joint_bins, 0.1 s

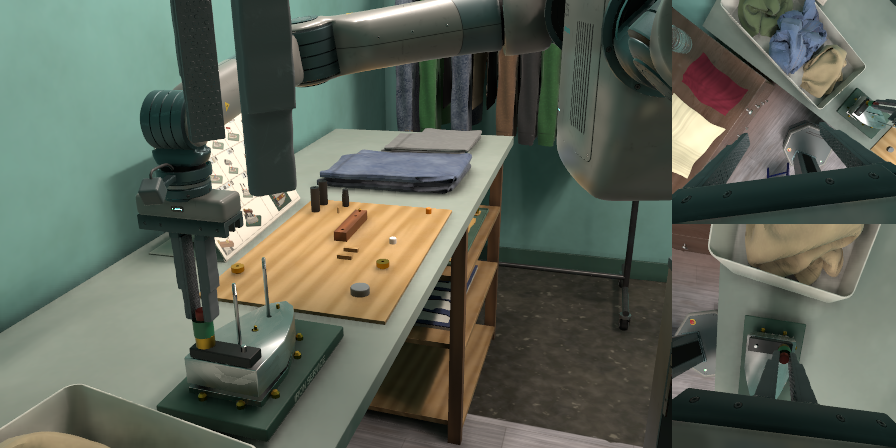R joints 83 3 -95 77 -95 83 1, 616 92 147, 0 0 -100, 96 -26 0, 17. L joints 135 75 -105 111 -69 112 -112, 444 480 470, 0 0 -100, 50 -86 0, 128. Torso joints 786. Base. Camera 338 871 565, 11 -93 -35, -99 -10 -4

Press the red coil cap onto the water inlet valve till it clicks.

128 128 128 127 128 128 128 54 128 128 128 128 128 128 128 255 128 128 128 128
